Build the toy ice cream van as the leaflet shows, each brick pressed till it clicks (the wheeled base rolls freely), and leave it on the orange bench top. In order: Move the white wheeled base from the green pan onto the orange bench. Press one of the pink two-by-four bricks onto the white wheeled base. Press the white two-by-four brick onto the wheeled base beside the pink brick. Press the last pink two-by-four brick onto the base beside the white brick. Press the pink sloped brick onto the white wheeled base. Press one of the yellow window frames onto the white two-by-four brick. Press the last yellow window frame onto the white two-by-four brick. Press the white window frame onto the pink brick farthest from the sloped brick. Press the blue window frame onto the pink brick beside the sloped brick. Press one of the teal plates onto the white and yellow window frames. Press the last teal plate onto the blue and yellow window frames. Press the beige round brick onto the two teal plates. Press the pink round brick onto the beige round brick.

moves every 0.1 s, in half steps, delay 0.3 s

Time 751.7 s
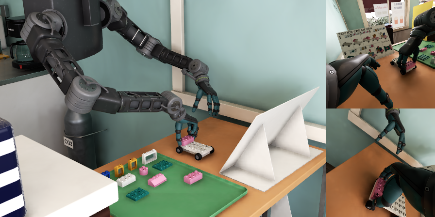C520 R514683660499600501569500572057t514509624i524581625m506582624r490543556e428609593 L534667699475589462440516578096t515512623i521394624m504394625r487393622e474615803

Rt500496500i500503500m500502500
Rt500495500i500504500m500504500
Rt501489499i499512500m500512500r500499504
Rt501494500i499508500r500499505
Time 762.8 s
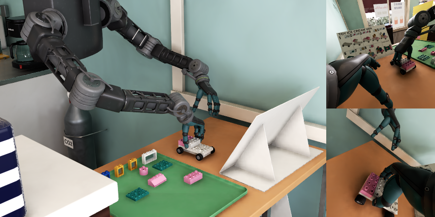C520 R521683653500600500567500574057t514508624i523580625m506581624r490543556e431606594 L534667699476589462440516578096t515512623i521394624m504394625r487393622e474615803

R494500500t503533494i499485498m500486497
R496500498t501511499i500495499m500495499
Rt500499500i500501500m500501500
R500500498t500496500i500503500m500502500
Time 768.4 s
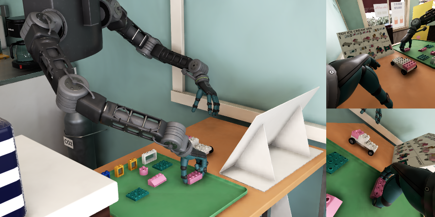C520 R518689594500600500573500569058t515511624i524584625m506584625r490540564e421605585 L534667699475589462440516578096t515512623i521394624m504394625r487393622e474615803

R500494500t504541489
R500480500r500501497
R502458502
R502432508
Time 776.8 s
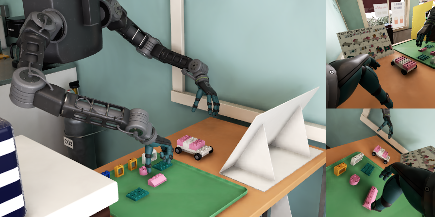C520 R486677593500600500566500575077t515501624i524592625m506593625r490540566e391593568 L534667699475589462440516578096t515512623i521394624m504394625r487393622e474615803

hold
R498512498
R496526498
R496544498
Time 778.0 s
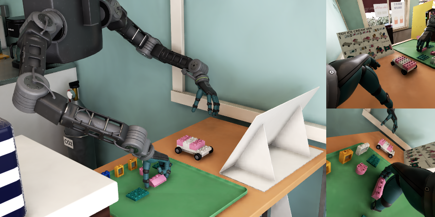C520 R485690591501600500566500575077t515501624i524592625m507592625r490540566e393599571 L534667699475589462440516578096t515512623i521394624m504394625r487393622e474615803

hold
Rt500507500i500494500
Rt500506500i500494500m500495500
Rt500506500i500494500
Rt500501500i500499500m500495500
Rm500495500
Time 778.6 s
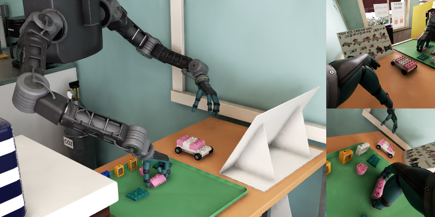C520 R485690591501600500566500575065t515508624i524586625m507590625r490540566e393599571 L534667699475589462440516578096t515512623i521394624m504394625r487393622e474615803

hold
Rm500495500
Rt501515500i499493500m500494500r500500499
Rt502531495i499485499m499488498r500500497
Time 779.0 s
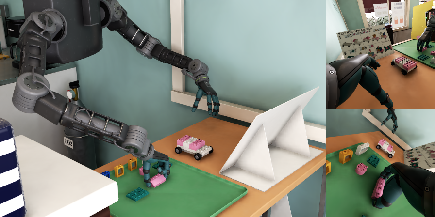C520 R485690591501600500566500575062t515508624i524585625m507585625r490540566e393599571 L534667699475589462440516578096t515512623i521394624m504394625r487393622e474615803

Rt503543489i498479497m499482496
Rt503541489m499482496r500500497
Rt503541489i498477497m500479495r500500497
R500496502
R500486502r500500497
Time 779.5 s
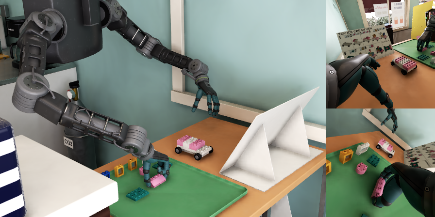C520 R485690591500600499566500575057t515511624i524584625m506584625r490540563e393599571 L534667699475589462440516578096t515512623i521394624m504394625r487393622e474615803

R502464502
R504438502r500501497
R517430517e501470486
R540444542e526482495
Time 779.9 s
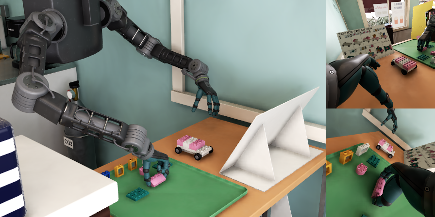C520 R485688591500600499566500575057t515511624i524583625m507584625r490540560e392597570 L534667699475589462440516578096t515512623i521394624m504394625r487393622e474615803

R559466562r500501498
R569484573502498502500
R569494575
R569496577
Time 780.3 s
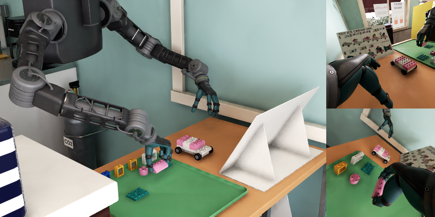C520 R490675597501600499566500575057t515511624i524583625m507584625r490541557e396594569 L534667699475589462440516578096t515512623i521394624m504394625r487393622e474615803

R571498575
R571498575e575510535
R571496575e574506539
R571496575e570506545
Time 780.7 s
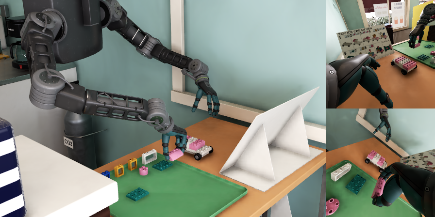C520 R505673613499600500565500576057t515511624i524583625m507584625r490542556e411598575 L534667699475589463440516578096t515512623i521394624m504394625r487393622e474615803

R569498575
R567498573500498498500
R556506560
R540522544
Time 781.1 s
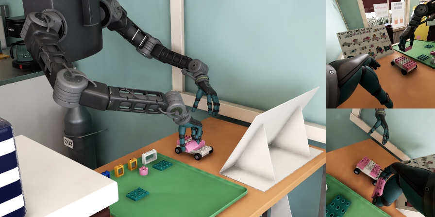C520 R520673630499600500565500576057t515511624i524583625m507584625r490542556e427600585 L534667699475589463440516578096t515512623i521394624m504394625r487393622e474615803

R523532525
R510532510
R502522502
R500514500
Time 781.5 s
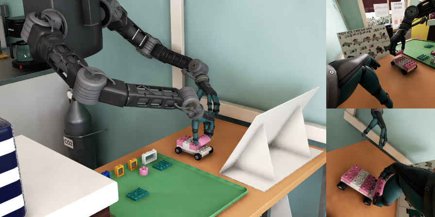C520 R531676641500600500564500576057t515511624i524583625m507584625r490542556e436603596 L534667699475589463440516578096t515512623i521394624m504394625r487393622e474615803

R500506500
hold
R500500500
hold
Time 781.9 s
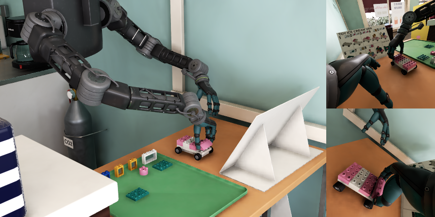C520 R532680642500600500564500576057t515511624i524583625m507584625r490542556e436604598 L534667699475589462440516578096t515512623i521394624m504394625r487393622e474615803

hold
R500500500
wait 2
R498502502500504500500
R496502506500506500500
R496504506498504500500
R498504504
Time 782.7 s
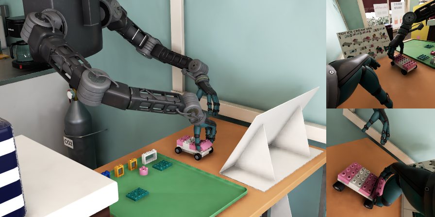C520 R532680642500600500565500576057t515511624i524583625m507584625r490542556e436604598 L534667699475589462440516578096t515512623i521394624m504394625r487393622e474615803

R498504502
hold
R498506500
R500506500
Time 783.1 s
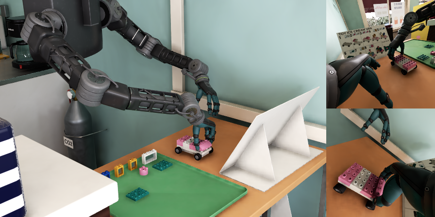C520 R531681643500600499567500574057t515511624i524583625m507584625r490542556e436605597 L534667699475589462440516578096t515512623i521394624m504394625r487393622e474615803

hold
hold
hold
R500508500
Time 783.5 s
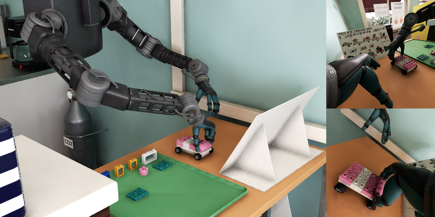C520 R531682643500600499567500574057t515511624i524583625m507584625r490542556e436605597 L534667699475589462440516578096t515512623i521394624m504394625r487393622e474615803

R500512500
R498516502
R496520504t505542489m499480496r500501500
R494524504
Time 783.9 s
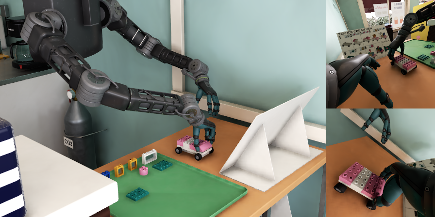C520 R531682643501600499567500574057t514511624i524583625m507583625r490542556e436605598 L534667699475589462440516578096t515512623i521394624m504394625r487393622e474615803

R494528504
R494530504502500504500
R492532504504500506500
R490532504504500506500
